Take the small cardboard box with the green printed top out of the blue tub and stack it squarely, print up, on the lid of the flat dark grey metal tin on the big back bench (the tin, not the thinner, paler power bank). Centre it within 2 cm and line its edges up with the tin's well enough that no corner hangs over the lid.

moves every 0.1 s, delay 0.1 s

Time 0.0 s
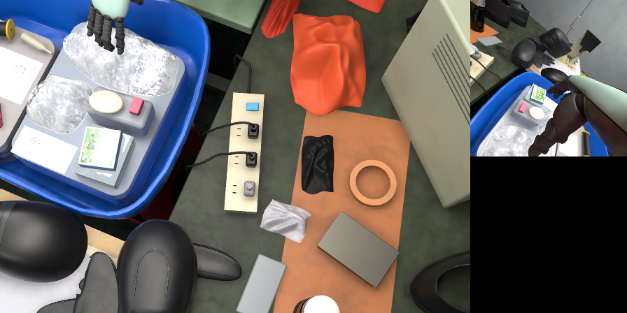C574 R448773399500600500462500407096t515488623i526605624m505606625r484606622l460602603e463754488

hold
R500497500e500497500
R500490500e500490500
R500482500e501483501
R500477500e502481504
R500476501e503481505
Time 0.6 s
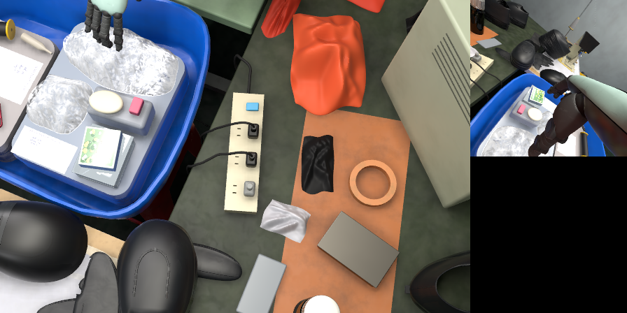C574 R448767399500600500462500407096t515488623i526605624m505606625r484606622l460602603e463750488

R500480501e499479499
R500487500e496482495
Re498492496
hold
hold
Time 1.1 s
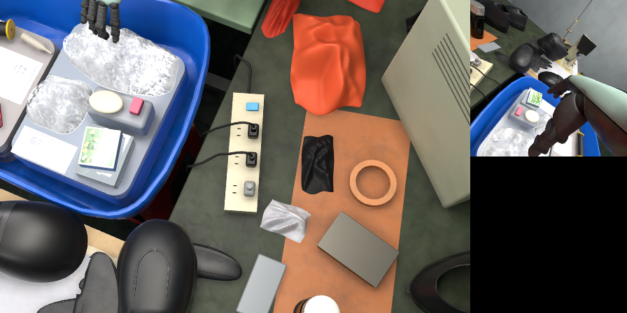C574 R448760399500600500462500407096t515488623i526605624m505606625r484606622l460602603e463741488

hold
hold
B502500500
B508499500
B518498500
R499499499 B529496500
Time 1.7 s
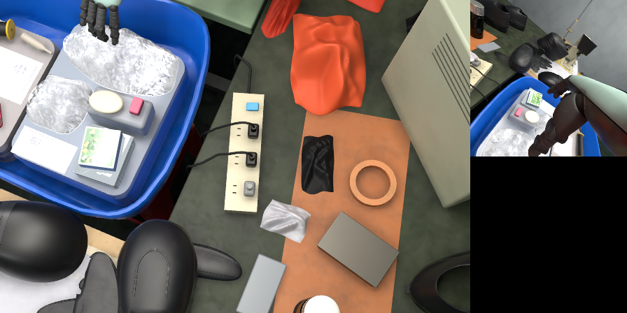C574 R447760397500600500462500407096t515488623i526605624m505606625r484606622l460602603e462741487

B538495500
B547494501
B554493501
B560492500
B563492500
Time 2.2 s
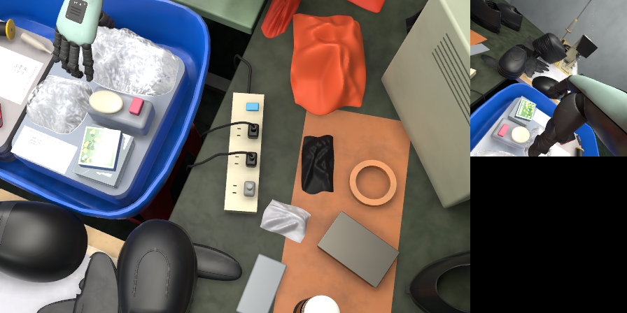C574 R435760375500600500462500407096t515488623i526605624m505606625r484606622l460602603e451741468

B565492500
B566492501
B564492501
B561492500
B556493500
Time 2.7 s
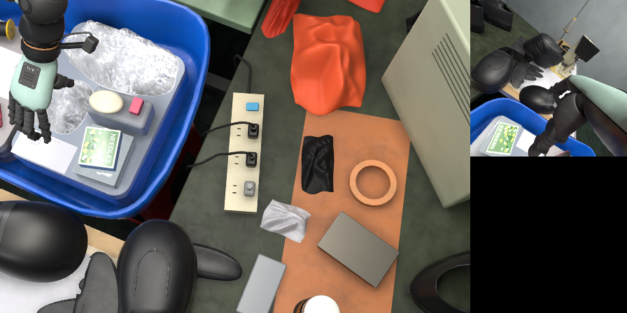C574 R418760344500600500462500407096t515488623i526605624m505606625r484606622l460602603e434741436

B550494500
B542495501
B533496500
B523497500
B513498500
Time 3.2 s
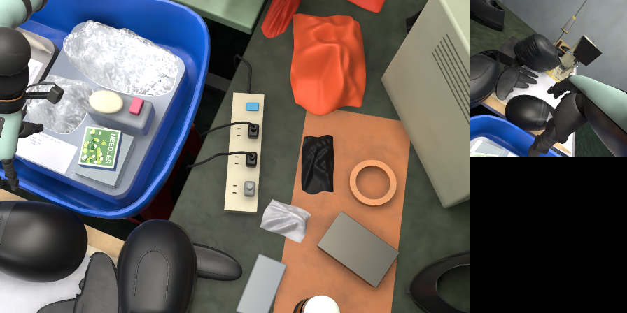C574 R406760323500600500462500407096t515488623i526605624m505606625r484606622l460602603e421741414

hold
hold
hold
hold
hold
R500503502499504496500
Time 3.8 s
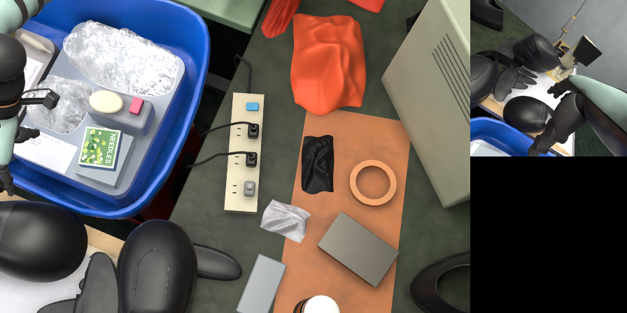C574 R405760321500600500462500407096t515488623i526605624m505606625r484606622l460602603e419741411

R501507504498508491500
R502510506498510489500
R501510507497512488500
R501510507497513487500
R502511508497513486500e510507523
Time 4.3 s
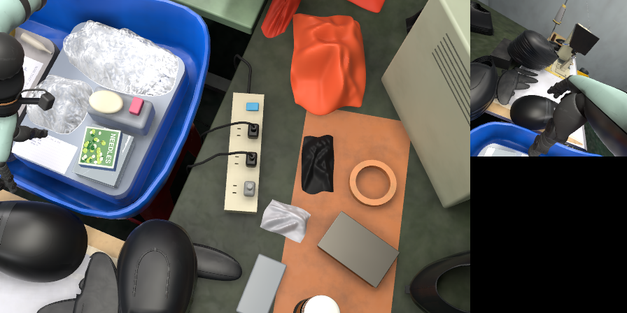C574 R406764323515599496450504414096t515488623i526605624m505606625r484606622l460602603e421743416

R503512508496513487500e513506527
R503513509496514487500e513505526
R502512508496514488500
R502512509497514488500
R503513510497515488500
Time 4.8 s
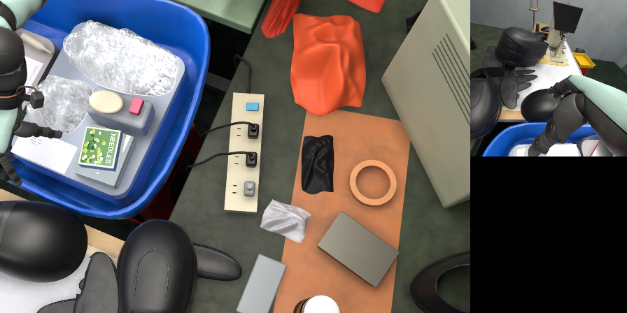C574 R409771327537591482431514429096t515488623i526605624m505606625r484606622l460602603e427746429

R503513509496515489500
R505515510496515489500
R504515510497515489500
R505517511497516490500
R506519512496517491500
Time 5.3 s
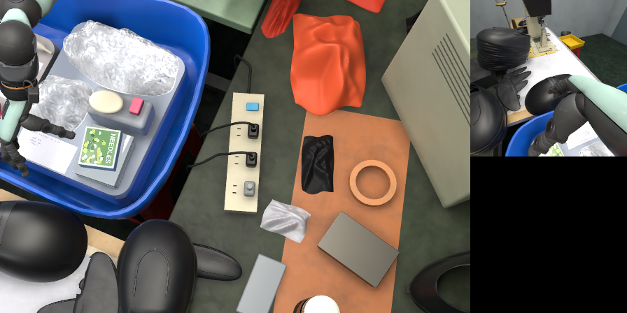C574 R411778331549580465418527449096t515488623i526605624m505606625r484606622l460602603e433746441

R507521514496517492500
R508523514497517493500
R510526516497517495500
R511529518497518498500
R512530518497515502500
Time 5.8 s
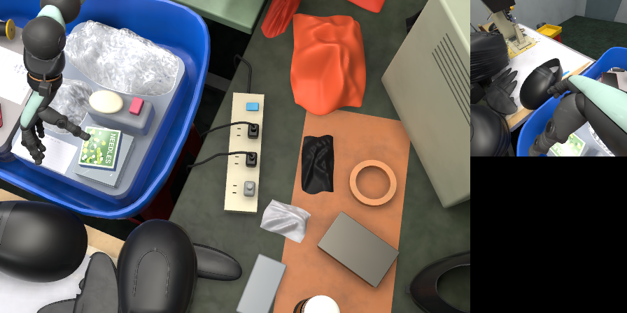C574 R416790338545570445411537474096t515488623i526605624m505606625r484606622l460602603e435744456

R512529516497512506500
R511528516498510509500
R510526515498507512500
R510524513498504515500
R509521511499502516500
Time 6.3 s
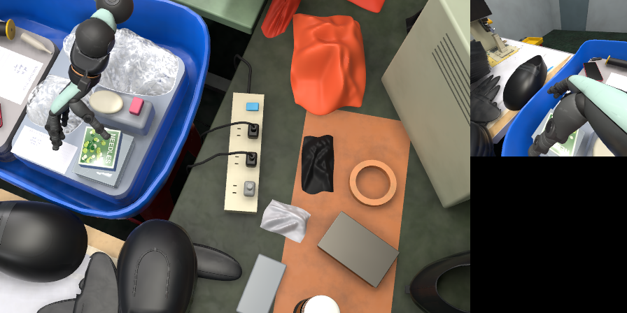C574 R421806347523571433403525492096t515488623i526605624m505606625r484606622l460602603e423744458

R509518510499500516500
R507514508499500515500
R505510506500500513500
R503506503500499508500
hold
